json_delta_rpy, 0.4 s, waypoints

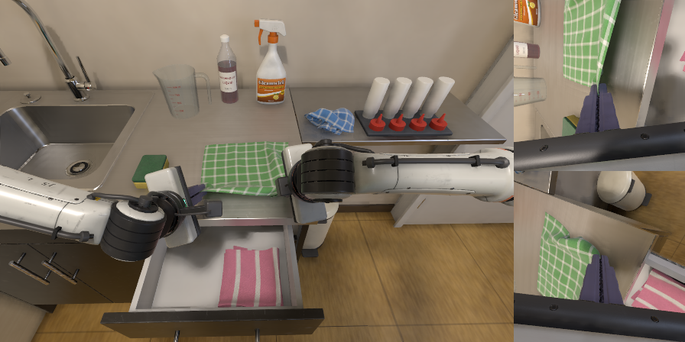R 502 -70 945, 57 6 -82, -80 -17 -58, 2. L 501 133 943, 76 -7 -64, -63 -28 -72, 2. Base. Head 0 46. Camera 151 0 1371, 70 0 -72, 0 -100 0

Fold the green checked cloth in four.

{"right": {"position": {"x": -4.3, "y": 0.0, "z": -2.6}, "rotation": {"roll": -0.1, "pitch": 0.1, "yaw": -0.1}, "grip": 0.03}, "left": {"position": {"x": -4.8, "y": 0.3, "z": -2.3}}, "base": {"forward": 0.2, "left": 0.0, "turn_left": 0.0}, "head": {"pan": 0.0, "tilt": -0.1}}
